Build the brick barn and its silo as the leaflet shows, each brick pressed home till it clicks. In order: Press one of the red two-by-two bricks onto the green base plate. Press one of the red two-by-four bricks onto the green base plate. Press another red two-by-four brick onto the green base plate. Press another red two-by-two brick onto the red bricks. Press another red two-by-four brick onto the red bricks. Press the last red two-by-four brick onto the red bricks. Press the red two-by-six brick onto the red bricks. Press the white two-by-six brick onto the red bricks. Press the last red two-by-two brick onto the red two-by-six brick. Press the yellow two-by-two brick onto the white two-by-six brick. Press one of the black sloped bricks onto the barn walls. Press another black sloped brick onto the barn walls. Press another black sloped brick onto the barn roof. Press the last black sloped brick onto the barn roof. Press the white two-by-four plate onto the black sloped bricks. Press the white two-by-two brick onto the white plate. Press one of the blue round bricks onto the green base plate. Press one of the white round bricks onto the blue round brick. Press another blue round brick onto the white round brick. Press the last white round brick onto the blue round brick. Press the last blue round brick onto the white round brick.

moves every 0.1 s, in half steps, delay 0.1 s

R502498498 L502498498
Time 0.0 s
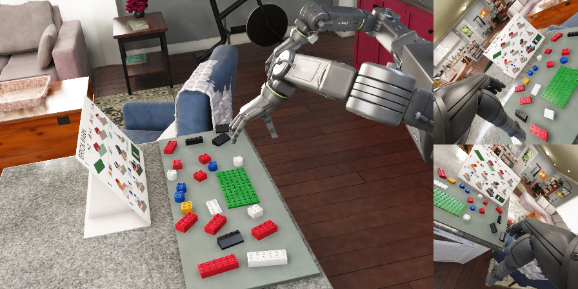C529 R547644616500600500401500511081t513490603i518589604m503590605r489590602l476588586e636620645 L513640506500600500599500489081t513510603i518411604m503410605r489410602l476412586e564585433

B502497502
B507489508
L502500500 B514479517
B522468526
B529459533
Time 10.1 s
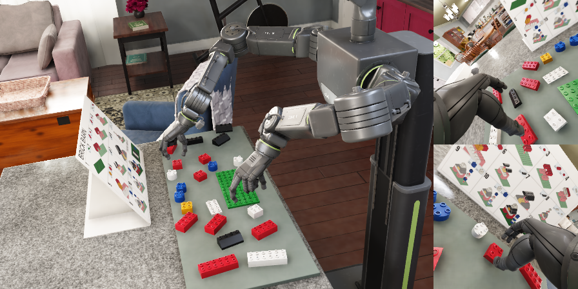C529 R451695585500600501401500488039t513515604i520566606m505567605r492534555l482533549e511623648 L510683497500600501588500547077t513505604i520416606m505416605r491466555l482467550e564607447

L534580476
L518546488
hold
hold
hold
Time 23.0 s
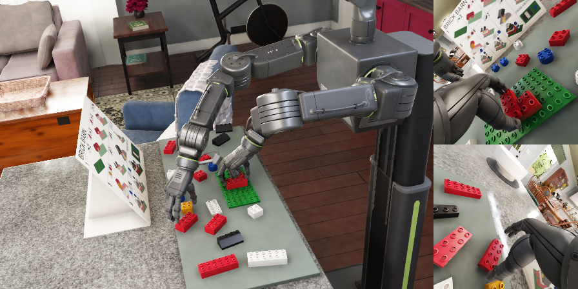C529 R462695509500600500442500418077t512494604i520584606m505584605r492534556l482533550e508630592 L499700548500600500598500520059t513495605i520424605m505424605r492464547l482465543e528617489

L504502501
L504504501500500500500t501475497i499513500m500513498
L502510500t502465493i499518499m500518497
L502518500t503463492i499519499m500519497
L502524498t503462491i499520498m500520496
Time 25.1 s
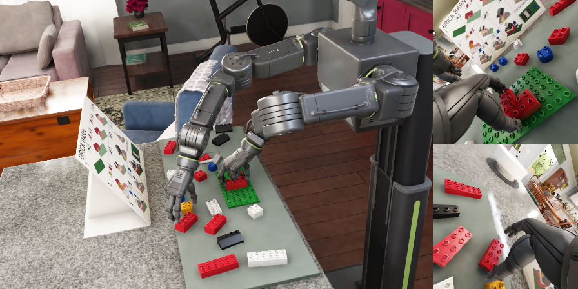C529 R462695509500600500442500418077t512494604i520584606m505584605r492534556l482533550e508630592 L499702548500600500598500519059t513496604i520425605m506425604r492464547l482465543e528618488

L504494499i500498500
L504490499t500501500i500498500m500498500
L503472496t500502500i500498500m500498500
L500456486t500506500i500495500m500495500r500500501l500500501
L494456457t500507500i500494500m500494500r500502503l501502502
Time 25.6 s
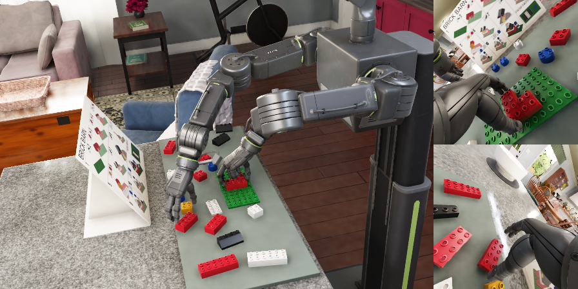C529 R462695509500600500442500418077t512494604i520584606m505584605r492534556l482533550e508631592 L499698547500600500598500519067t513501604i520421605m506421604r492464547l482465543e529615487

L487466421t500501500i500499500m500499501r500501505l500501504e536466428
L480476384t500502500i500498500m500497501r500501503l500501503e552468406
L476482357i500498500r500500502e571476383
L472482341r500500502l500500501e589500367
R504502501 L473484333l500500501e604524365
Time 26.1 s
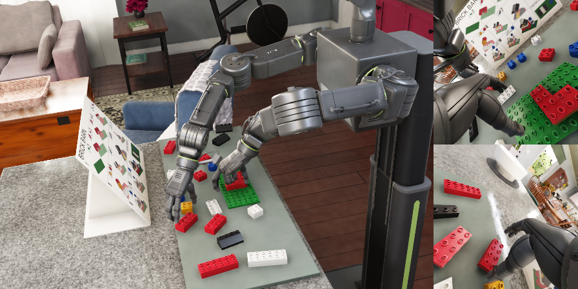C529 R462695509500600500442500418077t512494604i520584606m505584605r492534556l482533550e508631592 L495693526500600500598500519077t513505604i520416605m506416605r492466552l482467547e539610469

R504518503 L471484330r500500502l500500501e613534373
R503534505e507540495 L471484330r500500503l501500503e614536391
R503546505e509554495 L473482335498502502500e603522414
R503546505t501504500i500498500m500497500e511558493 L473482345
R501532504t501509500i500493500m500492500 L479484376e571508455
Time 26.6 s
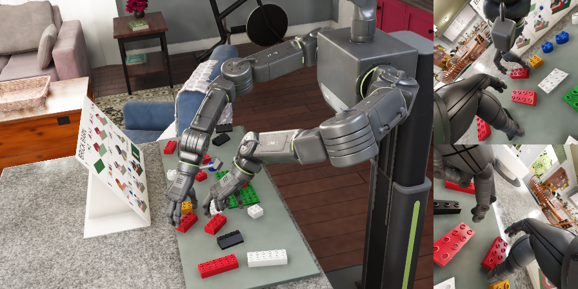C529 R462700508500600500442500418077t512494604i520584606m505584605r492534556l482533550e508634592 L489690497500600500598500519077t513506604i520416605m506416605r492466556l482467550e557615450

R501518504t500511500i500489500m500489500 L485486409e549514471
Rt500505500m500495500 L493490449e531514482
Ri500497500 L497494475e513512492
Rt501517499i500496500m500493499r500500499l500500499
R503494505t502533496i499489500m500486498r500500497l500500498
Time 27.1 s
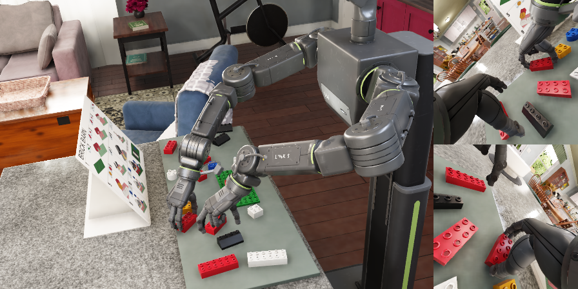C529 R462703509500600500442500418061t513502604i520575606m505576605r492534556l482533550e509639592 L487688482500600500598500518077t513506604i520416605m506416605r492466556l482467550e567617444

R507476509500502500500t503543490i499482499m500480496
R512454518500506500500t502537493i499483500m500482497r500500497l500500498
R526442544500514500500t502534493i499483499l500500498
R542446573500526500500t502530495i499485500m499484498r500500498
R562460606500538500500t502527496i499487499m499486498r500500498l501501498
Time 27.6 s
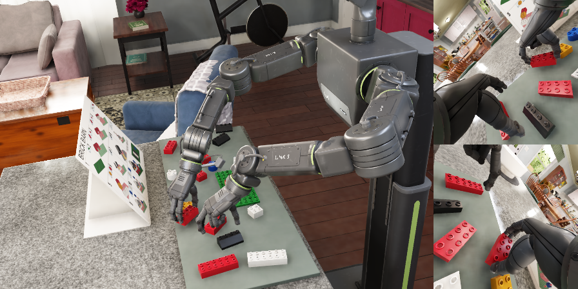C529 R464696513500600500437500422058t513505605i520575606m506576605r492533551l482533547e506633600 L487688481500600500598500518077t513506604i520416605m506416605r492466556l482467550e567617444

R577474630500548500500t501524497i499489500m499487499r500500498
R585482643500554500500t501522498r500500498l500500498
R588488650500556498500t501520498i499490500m500488499r500501498l500500498
R588492650500556498500t501519498m500489499e510490618
R588496650500556498500t501520498r500501499e515490607
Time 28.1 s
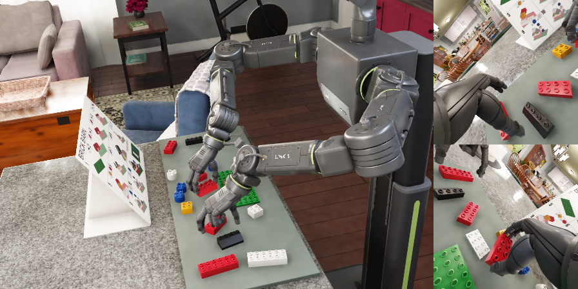C529 R478693536500600500417499444058t513505605i520576605m505576605r492534549l482534544e504629620 L487688482500600500598500518077t513506604i520416605m506416605r492466556l482467550e567617444

R586498646502554500500t501522498m500488498r500501499l500501499e517476593
R582502637502552498500e516458573 Le496502501
R565506612502542498500e513450548
R549514582502532498500e507454525
R529524549r499501499e503482508
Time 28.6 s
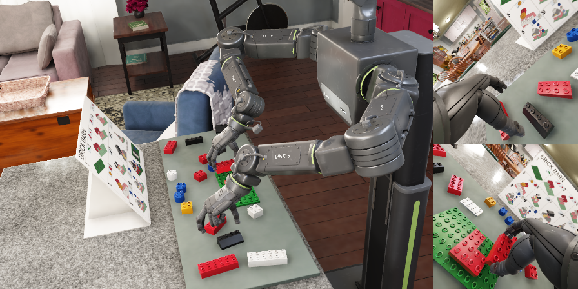C529 R493693561499600499403499474058t513504604i519575605m505575605r492535548l482535543e507624638 L487688482500600500598500518077t513506604i520416605m506416605r492466556l482467550e567617444

R515532524502510498500e497500495 Le498494502
R507532507
R504526499
R504518499
R504510499
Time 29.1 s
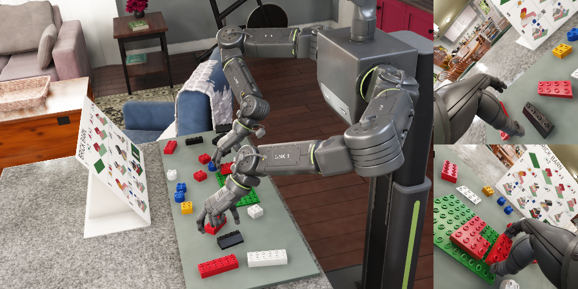C529 R495698565500600500402500480058t513504604i519575605m505575605r491536547l482535543e507622638 L487688482500600500598500518077t513506604i520416605m506416605r492466556l482467550e567617444

R504504499
hold
R502500500
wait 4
L504500503
hold
hold
hold
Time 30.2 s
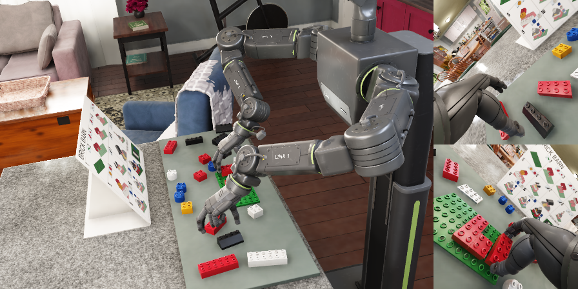C529 R496699565500600500402500480058t513504604i519575605m505575605r491536547l482535543e507623637 L487689482500600500598500518077t513506604i520416605m506416605r492466556l482467550e567617444

R503500496
R503504492
R503504492
R501506494
R501504496t500523498i500490500
R500504498
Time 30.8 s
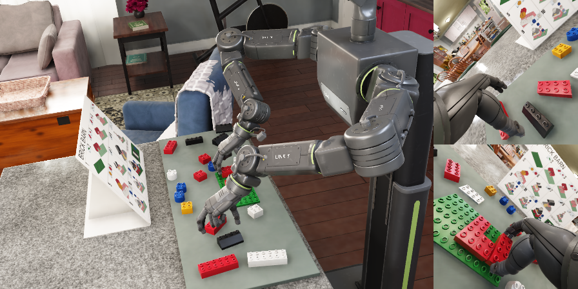C529 R496700564500600500402500480058t513504604i519575605m505575605r491536547l482535543e506624636 L487689482500600500598500518077t513506604i520416605m506416605r492466556l482467550e567617444

hold
R502502500500496500500
R504502501500500500500t501524497i500489500
R506502501500502500500 L502498502
R504502501500502500500i499489500
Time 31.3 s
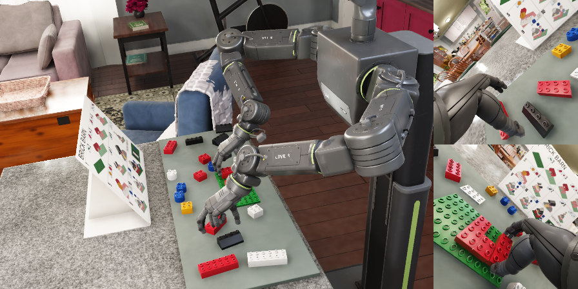C529 R496700563500600500402500480058t512504604i520575605m505575605r491536547l482535543e506625636 L487689482500600500598500518077t513506604i520416605m506416605r492466556l482467550e567617444

R502502500500498500500
hold
R502506502500500500500t502526497i499488500m500486498
R501512504t503534493i499484499m500482497
R501520504t503535493i499483499
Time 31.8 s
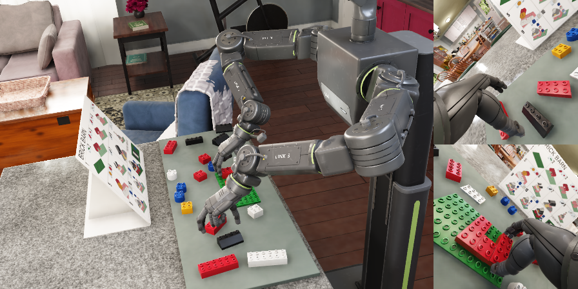C529 R496701563500600500402500480058t512505604i520575605m505575605r491536547l482535543e506625635 L487688482500600500598500518077t513506604i520416605m506416605r492466556l482467550e567617444

R501524504
R501528504500500500500t503533494i499484500
R501528504t502532495i499486500m499484498
Rt502529496i499487500m499486499
Rt502526497i499489500m500487499
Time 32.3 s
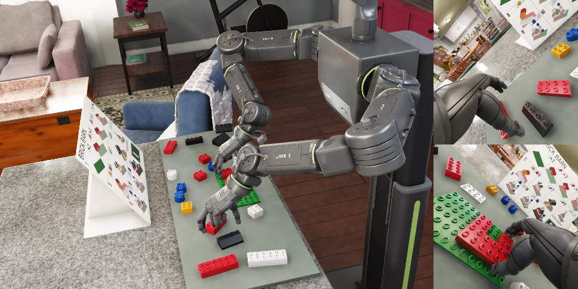C529 R496702563499600500402499480058t512505604i520575605m505575605r491536547l482535543e506626635 L487688482500600500598500518077t513506604i520416605m506416605r492466556l482467550e567617444

Rt502524497m500488499
Rt502525497m500487499
Rt502527497i500488500
Rm500486499 L500500502500498500500
R501524504 L497504510500492500500
R501526504 L495508520500482500500
L491512537500464500500
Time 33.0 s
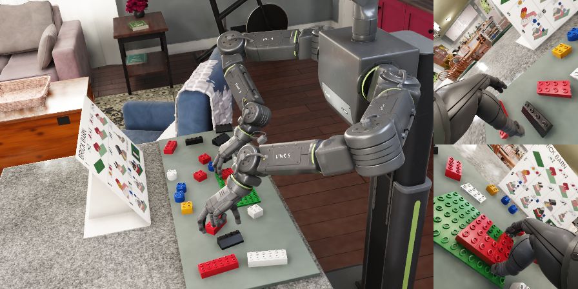C529 R496702563499600500402499480058t512504604i520575605m505575604r491536547l482535543e506627635 L487689483500600500598500522077t513506604i520416605m506416605r492466556l482467550e566617445

R501524504t503528496i499488500e499508496 L488514555500446500500
R501514504e499502494 L486516571500430500500
R501502506t502522498i500491500m500489499e500494498 L482516582500420500500e391502584
R501498506t500507500i500497500m500496500 L482516584500418500500e387486601
R501494504t500499500i500501500m500500501 L485514579500422500500e394476610
